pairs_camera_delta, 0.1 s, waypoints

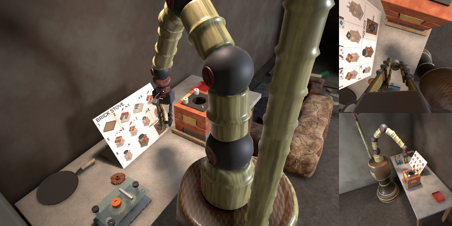R -15 42 1164, 8 81 59, 93 16 -34, 25. Base. Camera 949, -9 -80 -59

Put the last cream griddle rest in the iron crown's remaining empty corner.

position x=+46 y=-34 z=+13 rotation rx=+0.3 ry=+0.5 rz=-0.1 grip=-7 | base forward=+0 left=+0 turn_left=+0.0
